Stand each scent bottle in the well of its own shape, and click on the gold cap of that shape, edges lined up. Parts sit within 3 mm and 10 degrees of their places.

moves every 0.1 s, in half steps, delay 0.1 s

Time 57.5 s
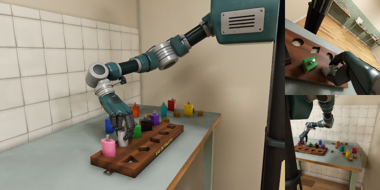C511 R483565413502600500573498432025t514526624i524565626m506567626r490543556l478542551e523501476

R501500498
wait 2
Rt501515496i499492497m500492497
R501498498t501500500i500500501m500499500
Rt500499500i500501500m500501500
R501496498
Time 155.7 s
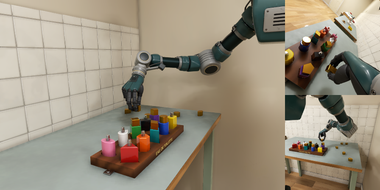C511 R492554463500600500463500407016t514532624i523563625m506563625r490543556l478542551e579509502

R526484451500440500500
R528484450501442498500
R529486448501444498500
R528492453498454499500
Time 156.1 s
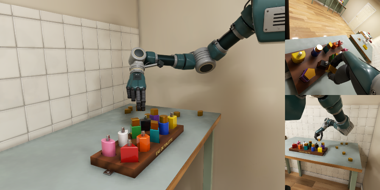C511 R498550452500600500511500401016t514532624i523563625m506563625r490543556l478542551e570506497

R523498462498464499500
R513508476500476500500
R504514490500486500500
hold
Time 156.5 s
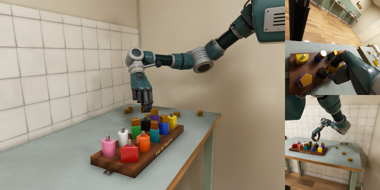C511 R501551447500600500530500404016t514532624i523563625m506563625r490543556l478542551e567506495

R501504498501498498500
hold
hold
R503502497502502501500
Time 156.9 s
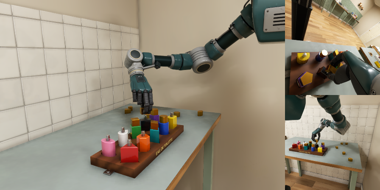C511 R501552447501600500531500405016t514532624i523563625m506563625r490543556l478542551e567506494

R503508497503504500500
R504518498
R501524498500502500500
R500522497
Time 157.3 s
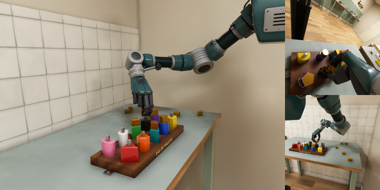C511 R502555447501600501530501404016t514532624i523563625m506563625r490543556l478542551e567507494

R500516497t501509497i500496499m500495498
R501510498t500503499i500499499m500498499
R501504498t500499500i500501500m500501500
Rt500499500i500501500
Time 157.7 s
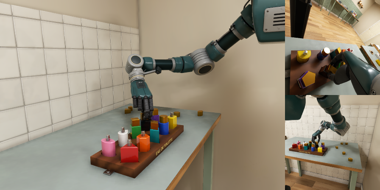C511 R502558447500600501529500404019t514531624i523564625m506564625r490543556l478542551e568508493

R501496498t500498500i500502500m500502500
R501486498t500498500i500503500m500503500
R500474497t500496500i500504500m500504500
R501470496t500496500i500502500r500499502l500499501
R501472496t501497500r501497503l501498505
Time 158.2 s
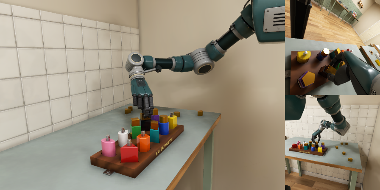C511 R502555447500600501529501404025t514527624i523568625m506568625r490543556l478542551e567507494

R501482496t501498500r500499505l500499504
Rr500499503l501498504
Ri500501500r499501505l501499504
Rr500499505l501499504
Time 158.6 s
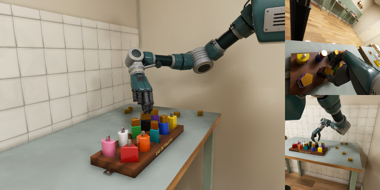C511 R502552447500600501529501404028t515525624i523568625m506569625r490541560l478540555e567506494

Rr500499505
R505500488r500500502l500500502e499496502
R506500478r500500501
R505500476
